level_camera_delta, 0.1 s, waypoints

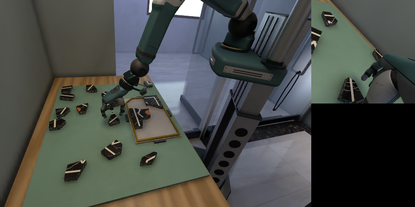R -139 461 564, -2 100 0, -92 -1 -38, 34, tips 15 13 125, 15 81 125, 6 44 75. Base. Camera 515, 6 56 83, 99 -11 0

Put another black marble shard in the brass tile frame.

R500505503493512496501t500499500i500500500m500500500 B500500500
